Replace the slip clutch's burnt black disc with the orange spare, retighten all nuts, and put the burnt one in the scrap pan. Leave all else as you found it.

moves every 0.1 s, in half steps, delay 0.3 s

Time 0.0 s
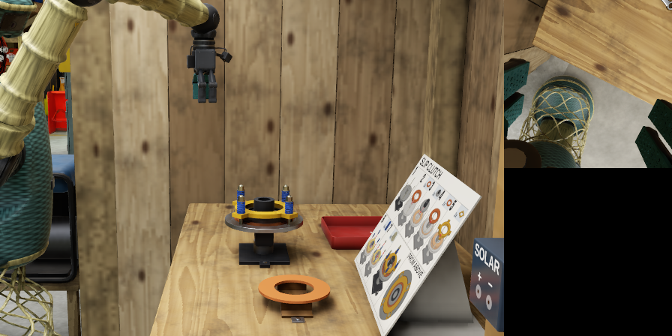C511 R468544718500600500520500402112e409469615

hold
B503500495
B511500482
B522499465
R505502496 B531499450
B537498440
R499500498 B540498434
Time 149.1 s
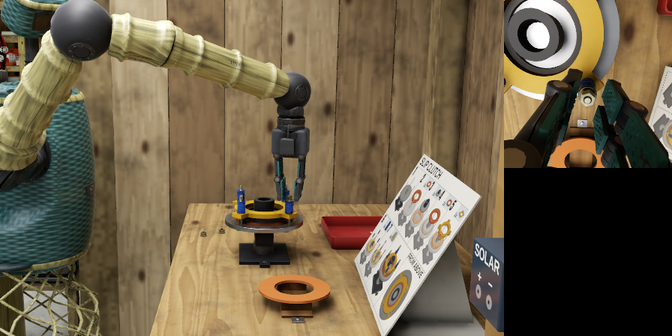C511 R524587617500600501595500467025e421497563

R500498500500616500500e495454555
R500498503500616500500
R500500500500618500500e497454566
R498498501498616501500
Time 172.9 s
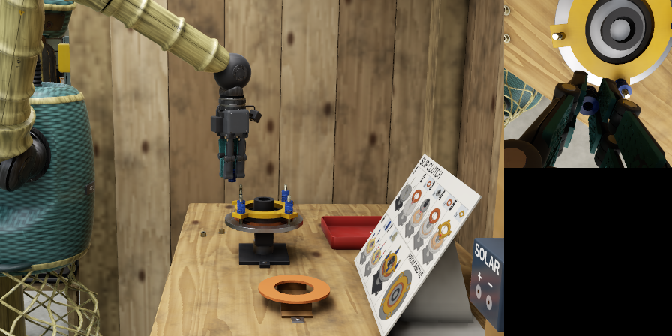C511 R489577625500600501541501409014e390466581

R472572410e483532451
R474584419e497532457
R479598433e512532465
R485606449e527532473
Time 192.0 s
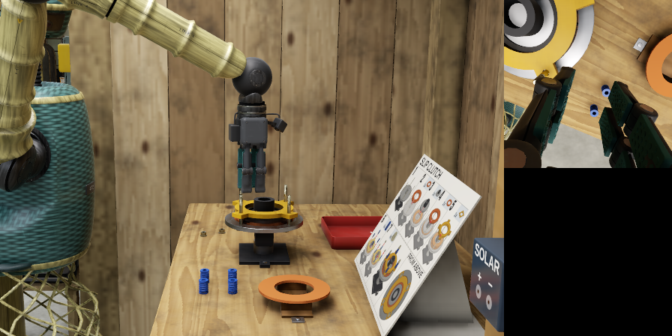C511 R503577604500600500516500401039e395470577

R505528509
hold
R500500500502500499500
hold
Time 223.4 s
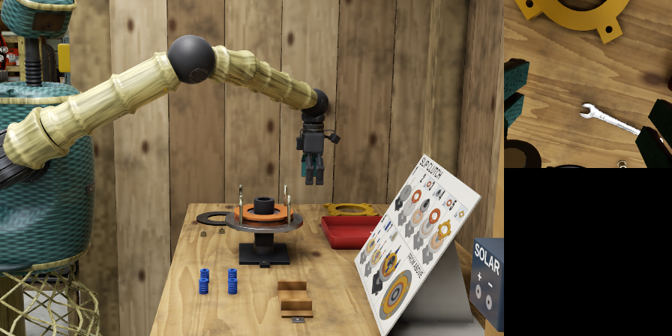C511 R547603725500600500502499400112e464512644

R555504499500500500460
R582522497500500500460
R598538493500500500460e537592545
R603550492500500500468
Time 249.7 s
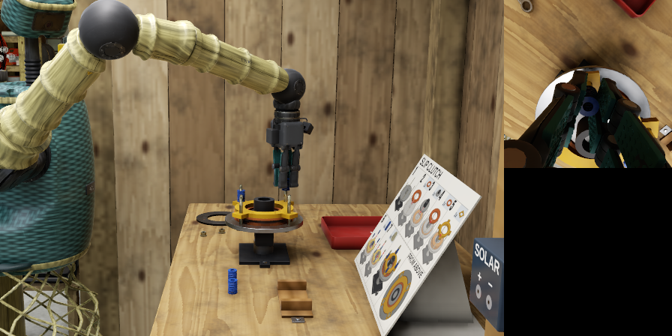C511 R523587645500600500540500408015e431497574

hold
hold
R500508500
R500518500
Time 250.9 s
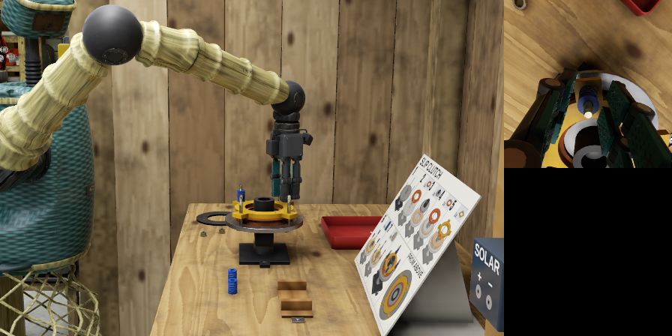C511 R523593645500600500540500408034e433499574

R499452498
R495440491e479484492
R487448477e474490480
R477462440e456494456
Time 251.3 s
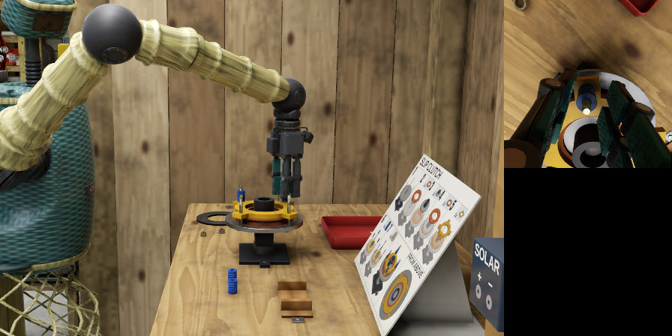C511 R523590644500600500540500408034e432499574

R462474408e438502435
R453486389e428510422
R452494385e426518422
R453502387e425524424
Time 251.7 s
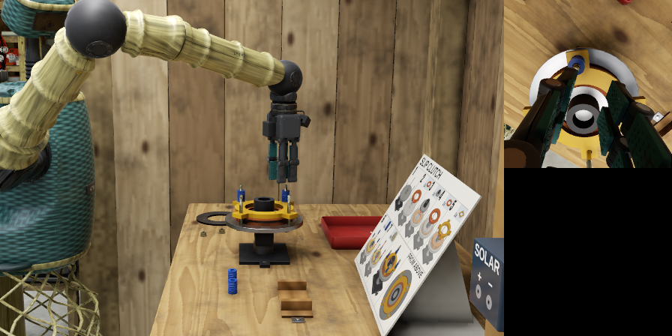C511 R520580635500600500540500408034e425496569

R453508389e427528429
R452516388e428534430
R453526389e431540433
R456538392e433546439
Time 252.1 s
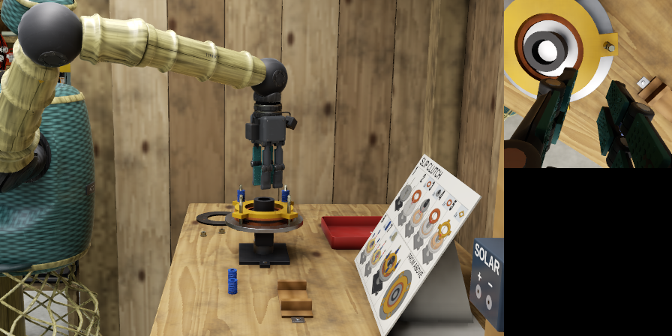C511 R509579611501600501540500408034e409500552

R457550397e439552442
R461568407e447556448
R467582420e458556455
R474598440e474554464
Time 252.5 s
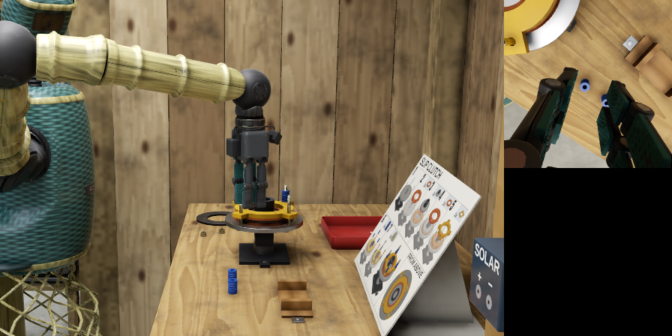C511 R499586587501600501540500408034e394508537

R483602459e490544477
R491586481e501532486
R496562495e508520493
R498530501
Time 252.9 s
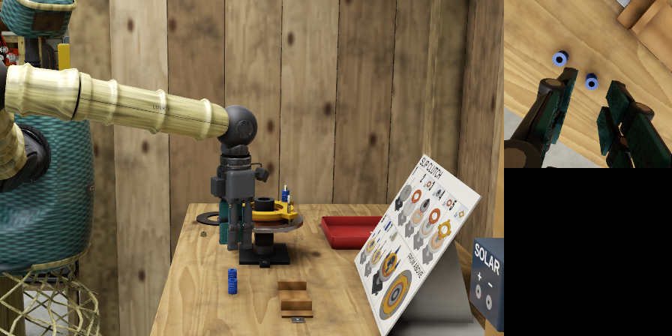C511 R493604572500600501540501408034e384521527

hold
hold
hold
hold
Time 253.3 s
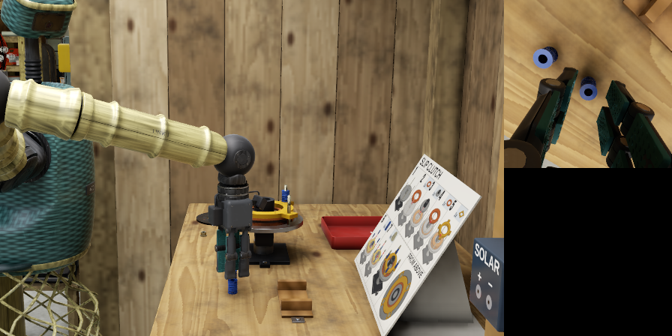C511 R492616570500600500540500408034e385526525

hold
hold
R501498502
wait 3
R498516501
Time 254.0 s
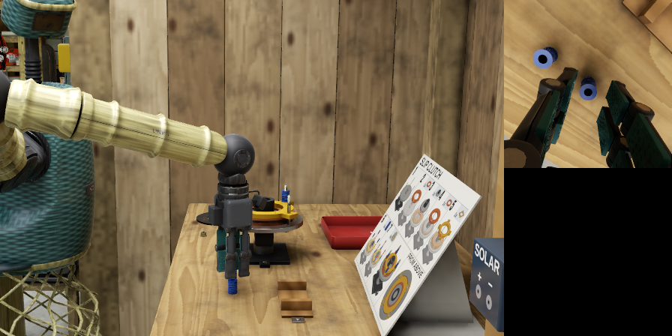C511 R492616570500600500540500408034e385526525

R498534501
R500540503
R500532503
R498518501
hold
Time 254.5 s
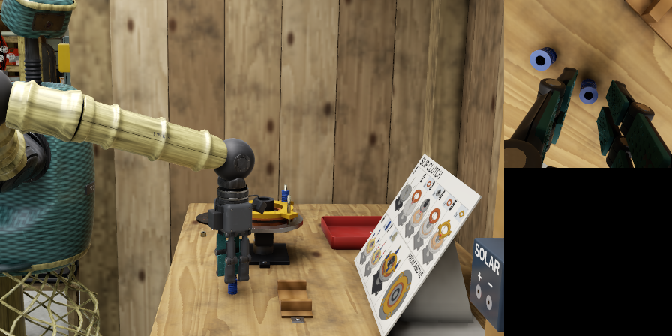C511 R492619570500600500540500408034e386526525

hold
R501498502500500500467
hold
hold
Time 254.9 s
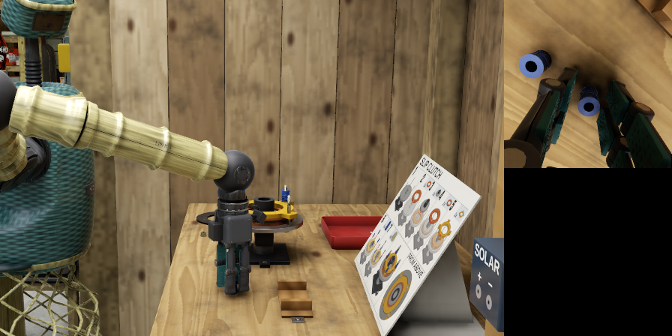C511 R492624570500600500540500408034e387527525

hold
hold
hold
R500472506e493498498
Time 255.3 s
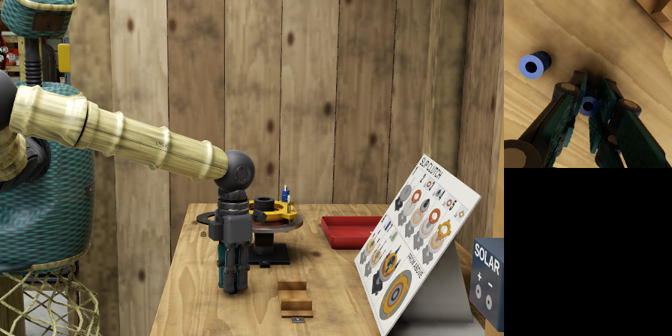C511 R492624570500600500540500408015e387527526

R501440513e489486502
R501414534e495468512
R502404557e506454522
R505400573e515446529
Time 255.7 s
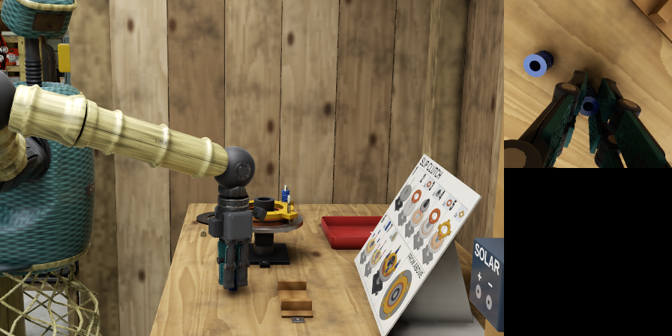C511 R492620571500600500540500408015e387527525

R506404580e520444535
R509410586500500500500e524444540
R508414591e528444544
R507420595e531444547
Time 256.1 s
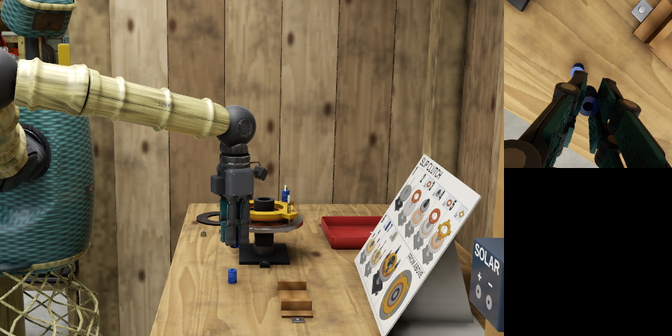C511 R493600583500600500540500408015e387518529

R508430597e532448549
R508456594e537456548
R506484583e537470542
R504508550
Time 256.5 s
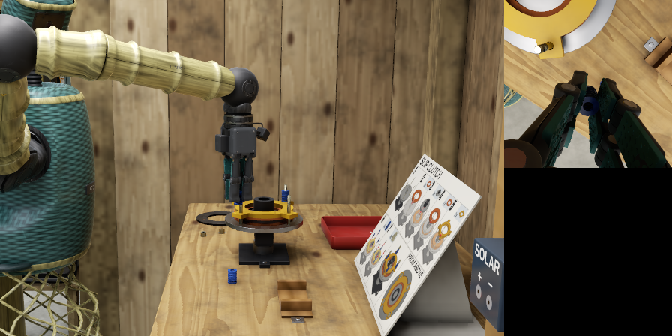C511 R494582603500600499540499408015e393506539

R502524517
R500530500
R499528498
R498516501
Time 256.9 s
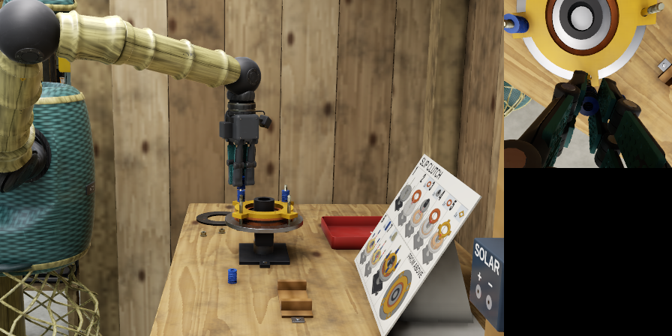C511 R496579617500600499540499408015e400498548

hold
R500498500
hold
hold
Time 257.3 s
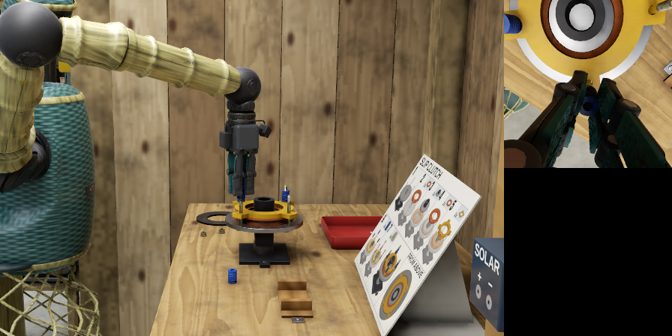C511 R496584617500600500540500408015e401500547

hold
R500512503
R501524502
R500530500e509514495
R500524500
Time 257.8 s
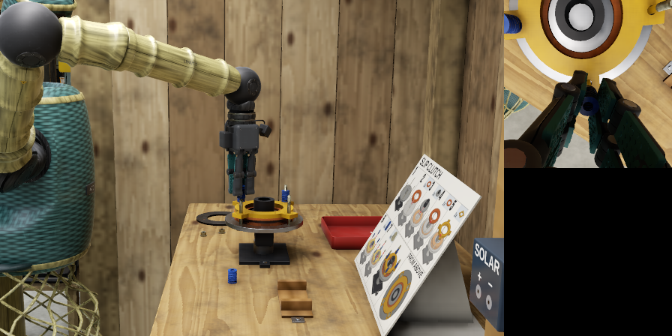C511 R496584616500600500540500408015e401500547

R500514500
hold
R498500501
hold
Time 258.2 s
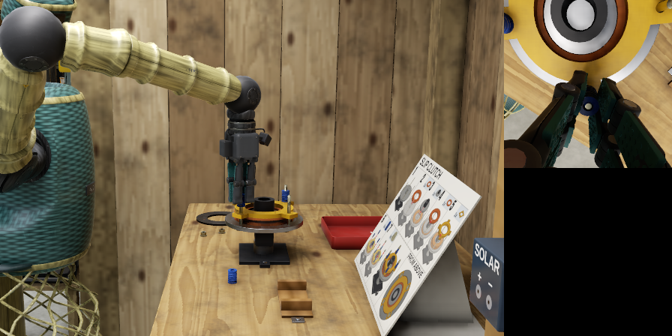C511 R496590616500600500540500408015e403502547

hold
hold
R500508503
R500518503
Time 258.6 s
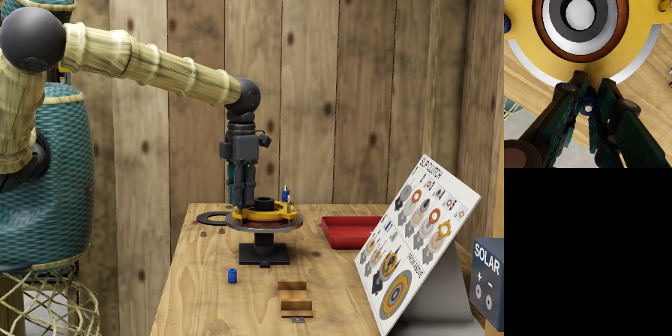C511 R496590616500600500540500408015e403502546

R500514500
R500504500500498500518
hold
R500500503500500500500
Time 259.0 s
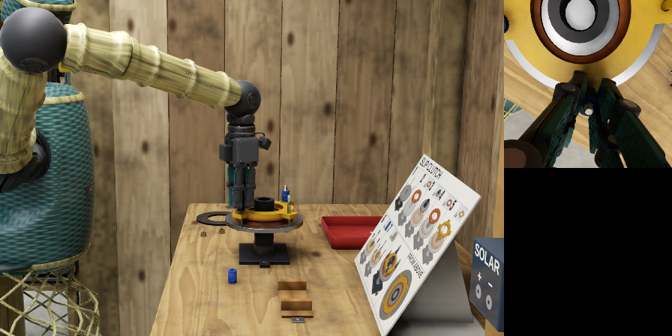C511 R496592617500600500540500408015e403502547

hold
R500500500
hold
hold
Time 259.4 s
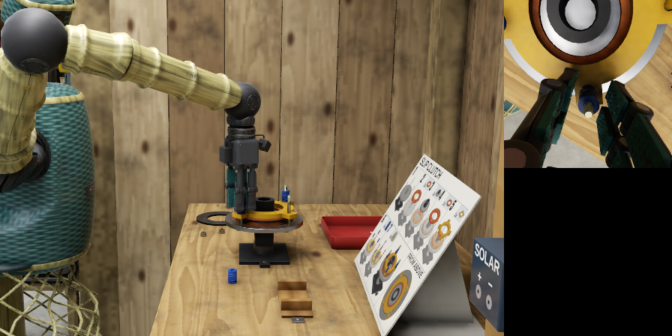C511 R496593617500600500541500409033e404502547

hold
R501476502
R500454500
R497440497e482488497
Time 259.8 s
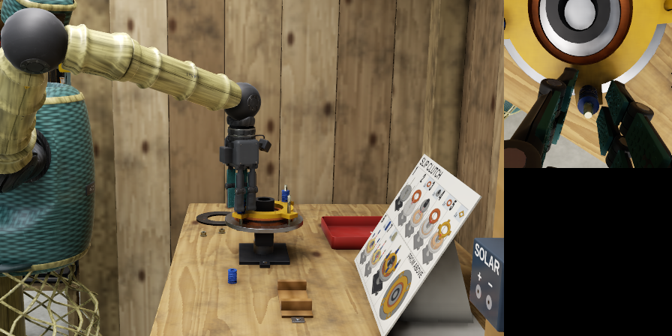C511 R496593616500600500541500409033e404502547

R497444484e479494492
R495464449e465510475
R488490414e452528457
R485524398e452544449
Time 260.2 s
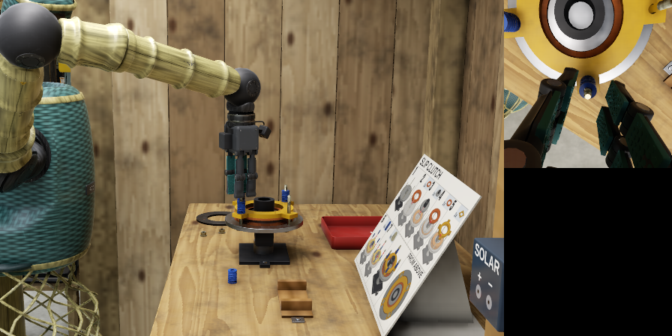C511 R495583616500600500541500409033e401500547

R488552401e462550451
R492580422e476552457
R492596440e489550467
R495606461e501544477
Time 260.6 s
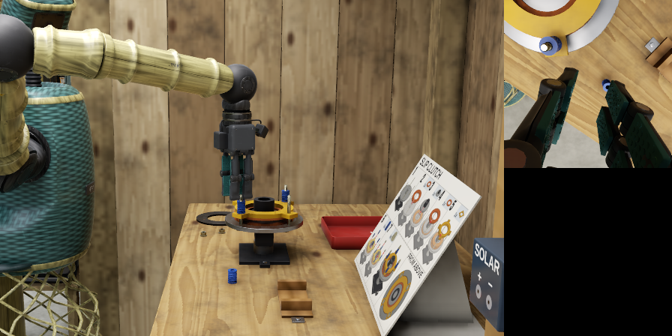C511 R493584598500600501541500409033e392506539

R496606477e511538485
R498586491e513526491
R499558498e512518495
R498530501
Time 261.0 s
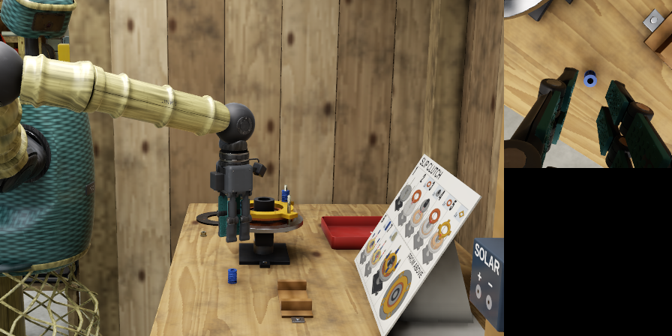C511 R492605586500600500541500409033e389516531

hold
hold
hold
R498516501500496500500
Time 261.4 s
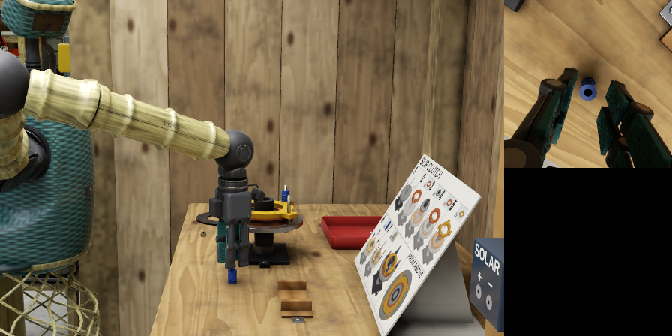C511 R492616585500600500541500409033e391521530

R498534501500492500500
R500540500
R501530502500498500500
R500516503
R498504501
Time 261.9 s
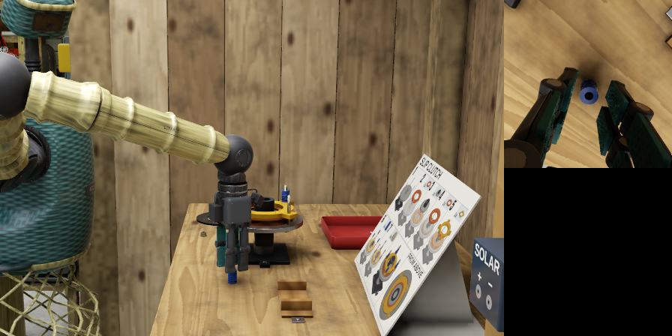C511 R491619585500600500543500410033e392522530

hold
R500500500500500500467
hold
hold
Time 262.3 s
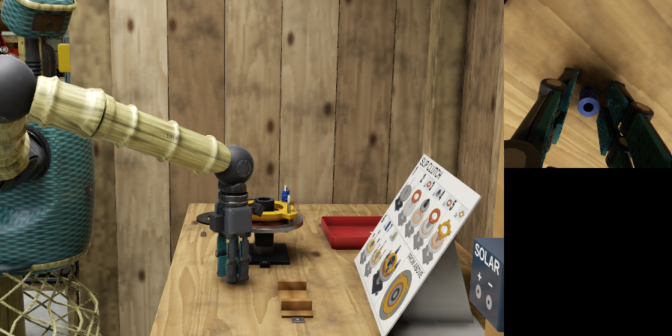C511 R491624585500600500544500410033e394523530

hold
hold
hold
R500468503e489496496
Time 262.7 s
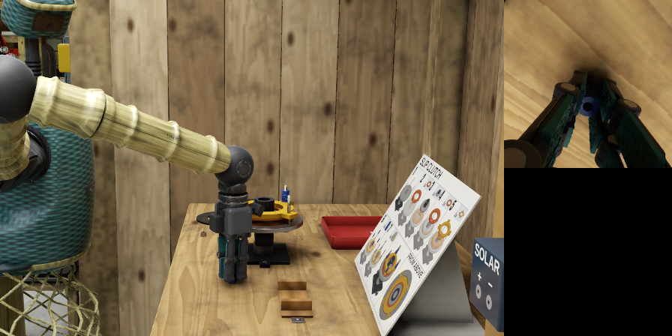C511 R492624585500600500544500410015e394523530

R501434504e483486499
R509402511e485470508
R519386518e496456520
R531382532e512448532
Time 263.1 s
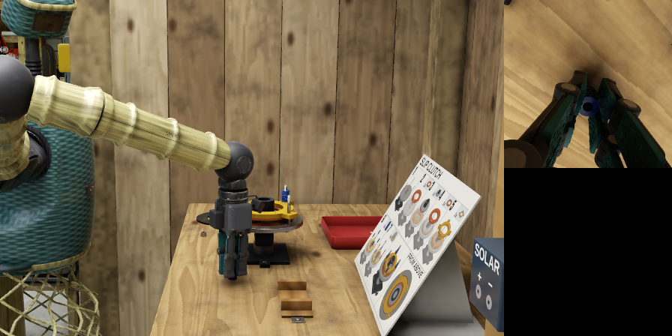C511 R492619585500600500544500410015e393523529

R541390544e527444543
R556400557500502500500e546444555
R567412567500504500500e561448563
R575432576e574456568
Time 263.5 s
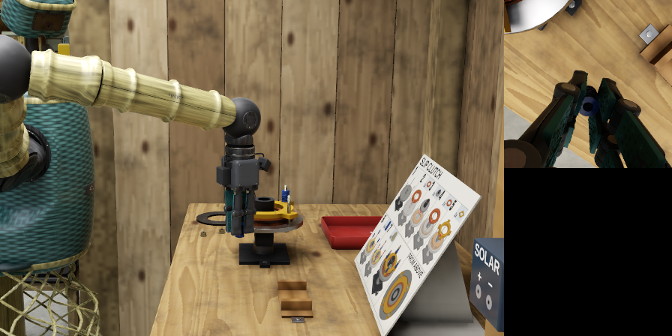C511 R496596590500600500544500410015e392514533

R581452580499504498500e580464573
R581478580
R571500571502502499500
R544516547
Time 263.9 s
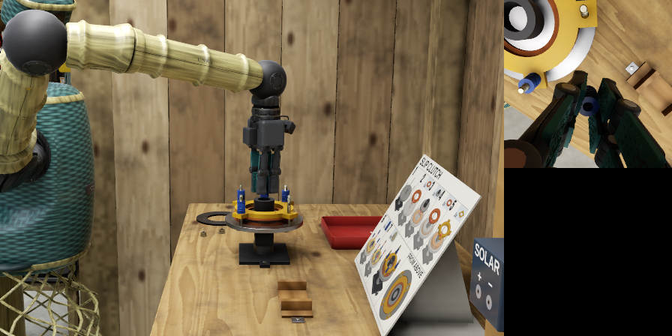C511 R511578604500600500542500409015e404503546

R519528518
R504530502
R499528498e505514493
Re502510493
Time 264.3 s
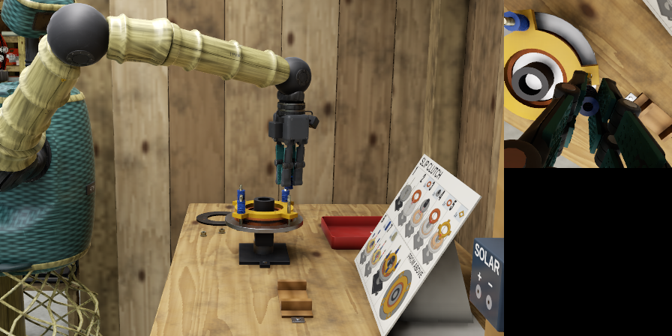C511 R524579617499600500541500409015e420500560

R500506500
hold
hold
hold
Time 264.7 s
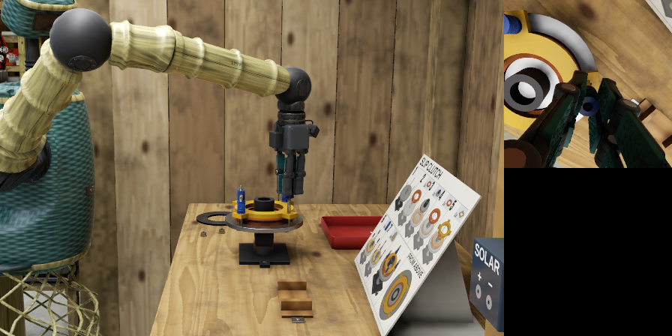C511 R524584617500600500541500409015e421502559

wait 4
R499512498
R497524500
R498530501
R498524501
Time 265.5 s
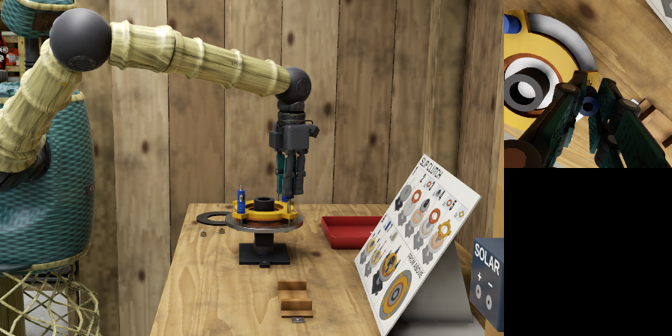C511 R524584617500600500541500409015e421502559

R498514501
hold
hold
hold
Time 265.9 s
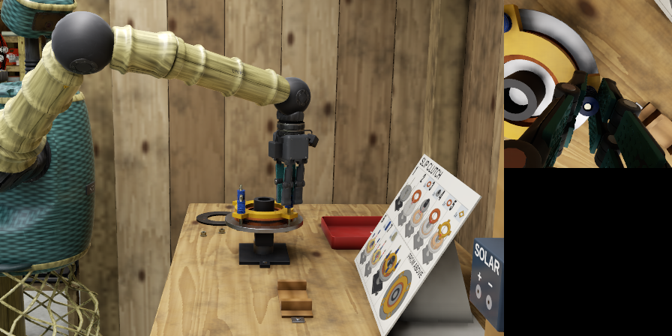C511 R523590617500600500541500409015e422503559

R501510502
R501518502
R500514500e505510496
R500504500500500500519
hold
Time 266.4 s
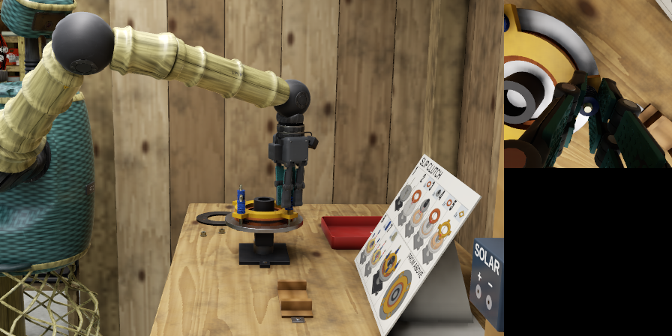C511 R524591617500600500541500409015e422504559

hold
hold
hold
hold
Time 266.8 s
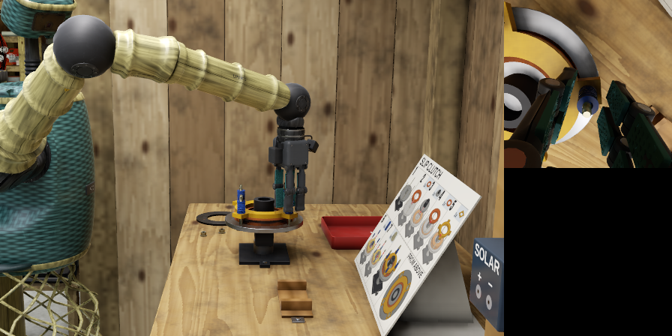C511 R524593617500600500541500409034e423505558

R498476501
R497452503500500500495
R492442509
R486446523e488480508
R468456552498496501500e488476511
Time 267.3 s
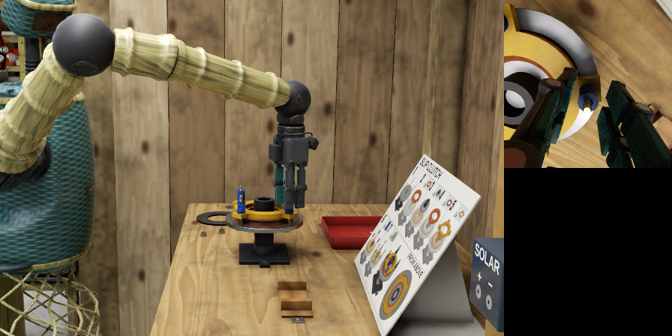C511 R524589617500600500541500409034e422504559

R447466579498494501500e487468519
R434476595500492500500e489466523
R430488602500492500500e493468525
R431500600500492500500e498472528
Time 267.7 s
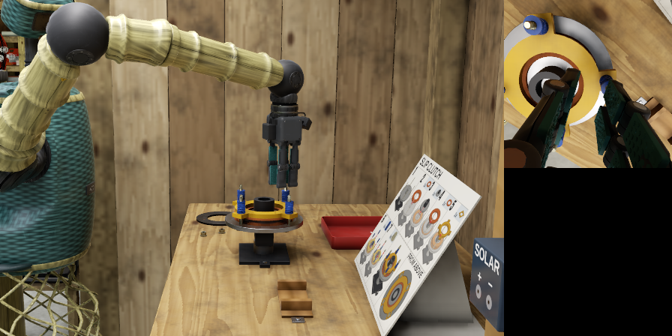C511 R518579624500600500542500409029e419499560

R434510601501492502500e505476533
R433522599501492502500e512480535
R433534599501492502500e517482538
R437552592501492502500e526488541
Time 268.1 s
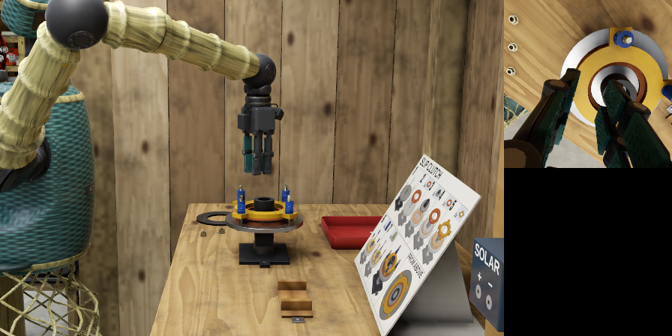C511 R504577646501600499548499412029e418492566

R444568584501492502500e534496542
R453586571e543504542
R461600556503496500500e550514541
R473610539e553524536
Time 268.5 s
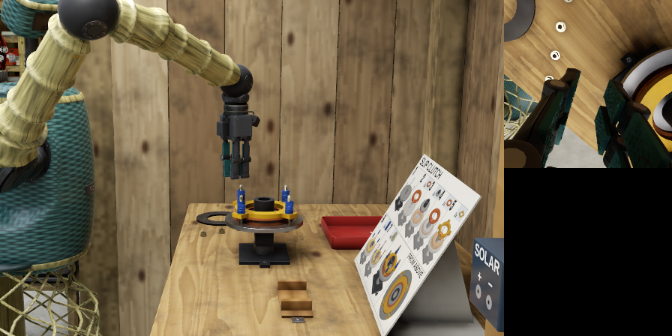C511 R490586666500600499553499415029e421487575

R484608525e552530532
R492592512500498500500e544528525
R495564504
R498534501
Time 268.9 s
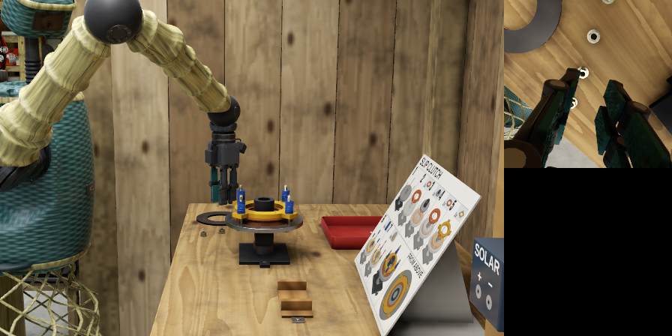C511 R483607677500600499555499416029e431489585

hold
R500500500
hold
R500502500
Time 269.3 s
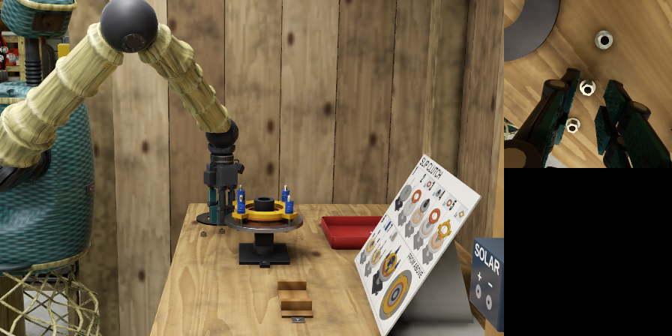C511 R482619678500600499556499417029e438494589

R500512500
R498524501
R498528501
R500524500
R500512500
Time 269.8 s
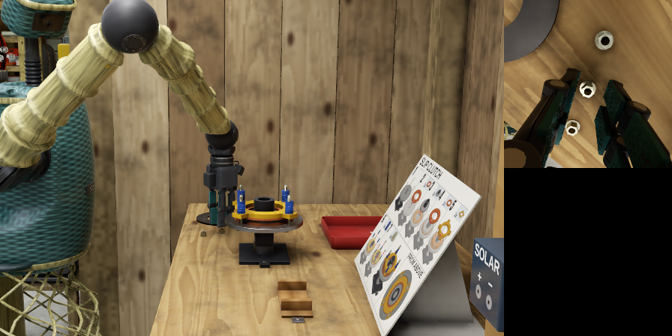C511 R482621678500600499556499417029e438494589

hold
hold
R498500501500500500472
hold
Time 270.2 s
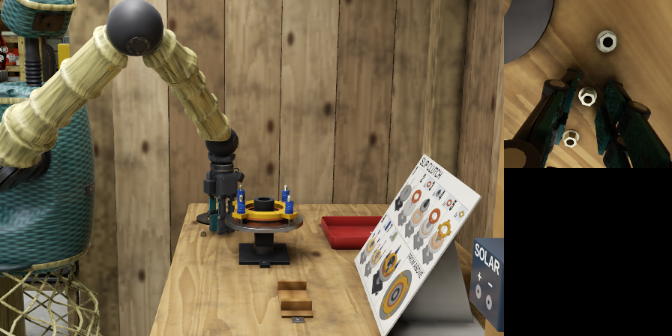C511 R482625678500600499556499417029e441495591

hold
hold
hold
hold
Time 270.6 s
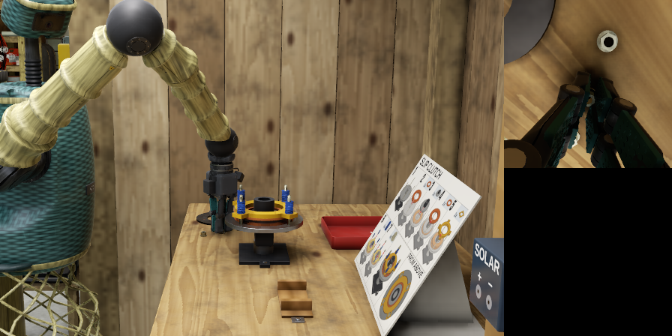C511 R482625678500600499556499417009e441495591

hold
hold
R502470499500498500500e488498481
R503436495500490500500
R507406483500466500500
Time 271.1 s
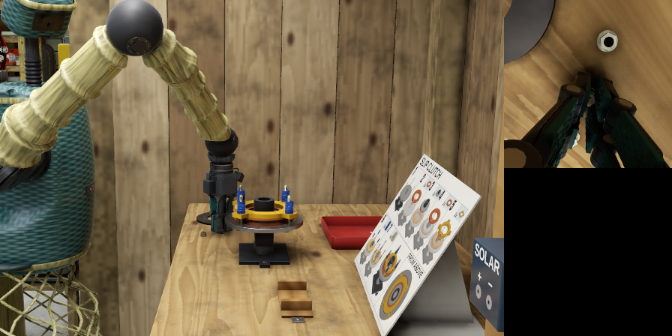C511 R482625678500600499556499417008e441495591

R512392474500442500500e455502431
R515402463501422502500e462522421
R517416456500408503500e471532424
R518430454498404501500e479538433
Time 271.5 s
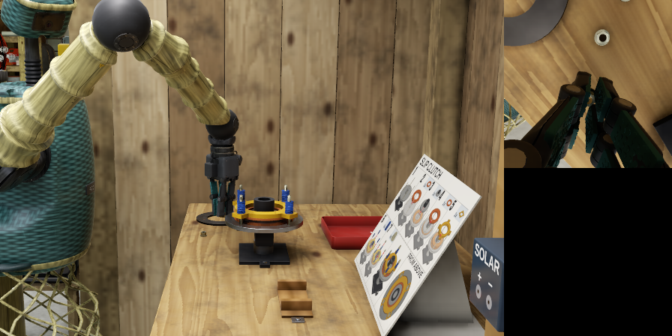C511 R483610675501600500569499428008e435493585

R518442457498404501500e484538442
R518452457500404500500e486540448
R520458456500404500500e487540452
R518462454500404500500e490540458
